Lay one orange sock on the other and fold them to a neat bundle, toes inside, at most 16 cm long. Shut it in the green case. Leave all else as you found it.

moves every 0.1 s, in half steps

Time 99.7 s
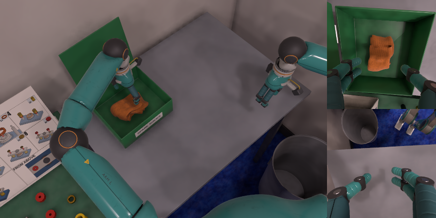C561 R577723385498600499422498437040t500471645i512528646m488528647e645682357 L456731396498600502567503425075t500546645i512454646m488453647e432674325

L519548473i500512500m500512500e484506486
L515548478i500512500m500512500
L512546484t500498500i500510500m500511500
L507548491t500493500i500505500m500505500
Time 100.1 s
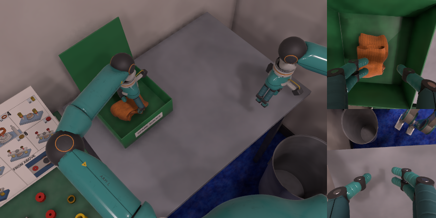C561 R577723385498600499422498437040t500471645i512528646m488528647e645682357 L459741392498600502567503425056t500540645i512467646m488467647e429676323

L501546496t500496500i500504500m500504500
L500542500t500495500i500502500
L500536500t500499500i500501500m500501500
L500520500t500496500i500502500m500503500
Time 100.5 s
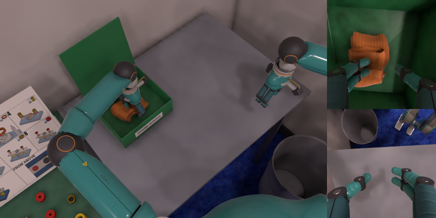C561 R577724385498600499422498437040t500471645i512528646m488528647e645682357 L459750391498600502567502425050t500535645i512469647m488468647e428680324

L500506500i500501500m500501500
Li500503500m500503500
Lt500493499i500506499m500506499
Lt500499500i500499500m500499500
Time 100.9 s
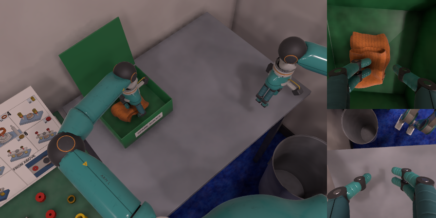C561 R577723385498600499422498437040t500471645i512528646m488528647e645682357 L459750391498600502567502425041t500530645i512472646m488472646e428680324

Li500498500
Lt500503501
hold
L500494500
L500476500
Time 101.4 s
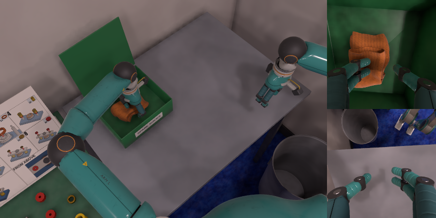C561 R577724385498600499422498437040t500471645i512528646m488528647e645682357 L459749391498600502567502425046t500532646i512470646m488469647e428680324

L500454500
L500432500
L500416502502500500500e507462493
L501408506504500503500
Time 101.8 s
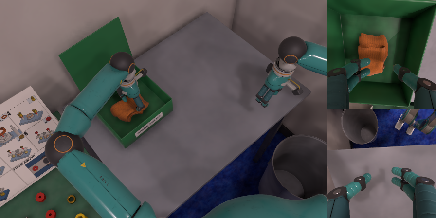C561 R577723385498600499422498437040t500471645i512528646m488528647e645682357 L459736392498600502567503425046t500532646i512470646m488469647e429674322

L502408516507500507500
L504410532512500513500
L508410543518500516500
L509410551521500519500
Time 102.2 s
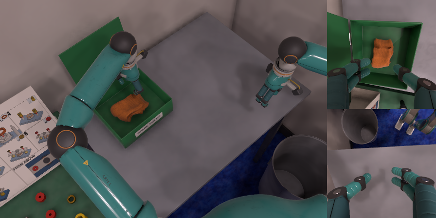C561 R577724385498600499422498437040t500471645i512528646m488528647e645682357 L460718397492599510566513426046t500532646i512470646m488469647e434667324

L507412554523500521500
L507412554525500521500
L507414556525500521500e550460516
L507414556523500523500
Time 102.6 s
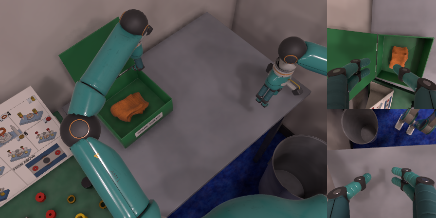C561 R577723385498600499422498437040t500471645i512528646m488528647e645682357 L461696411475592529562538431046t500532646i512469646m488469647e444659328

L503416556525500523500
L494430561525500521500
L478450565523500519500
L464480565518500518500
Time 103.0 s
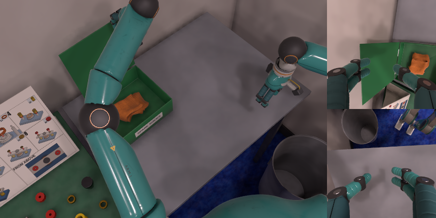C561 R577723385498600499422498437040t500471645i512528646m488528647e645682357 L459680425461581544554558439046t500532646i512469646m488469647e455655332

L456504564516500516500
L453520559516500512500
L460530546513500508500
L477544525507500505500
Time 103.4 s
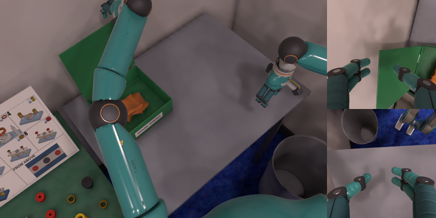C561 R577724385498600499422498437040t500471645i512528646m488528647e645682357 L449683437454572552548569446046t500532646i512469646m488469647e458660337

L493552507504500503500
L502550498
L503538496
L502520498
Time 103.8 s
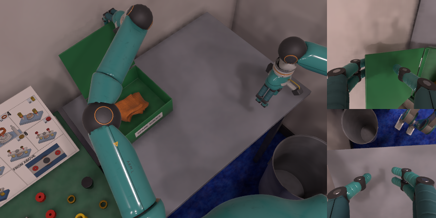C561 R577723385498600499422498437040t500471645i512528646m488528647e645682357 L449693438453570553547571448046t500532646i512469646m488469647e453663336

hold
hold
hold
L512498486498500498500
L526494470496500499500
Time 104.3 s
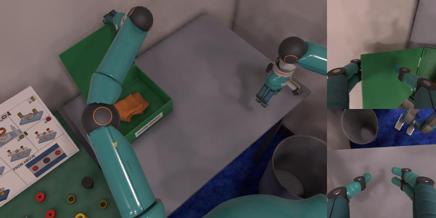C561 R577724385498600499422498437040t500471645i512528646m488528647e645682357 L450694437453571553547570447046t500532646i512469646m488469647e453663336

L537492459496500497500
L542494452495500495500
L546498448m500501500
L551506445498500498500
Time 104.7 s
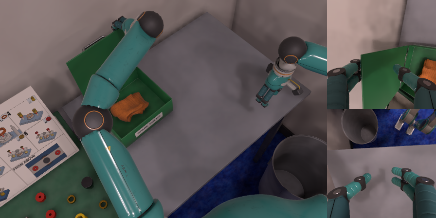C561 R577723385498600499422498437040t500471645i512528646m488528647e645682357 L459693426455573551549568445046t500532646i512469646m488469647e449659332

L555518440496500497500e490484483
L554528438493500495500
L553538441493500495500
L551548445493500493500
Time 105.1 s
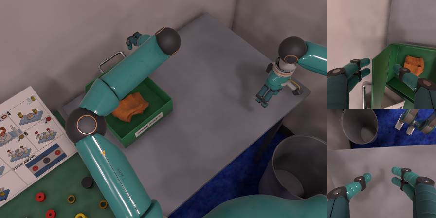C561 R577723385498600499422498437040t500471645i512528646m488528647e645682357 L471699413457576549551565443046t500532646i512469646m488469647e446657328

L546558450493498495500
L541564456
L535568461t500497499
L528568468
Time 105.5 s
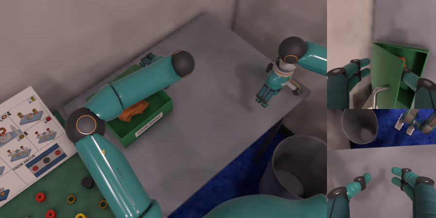C561 R577723385498600499422498437040t500471645i512528646m488528647e645682357 L480713403458578546552562442048t500534646i512469646m488469647e445660330

L523562475e503512510
L519558479t500498500
L516550484t500498500
L514546486
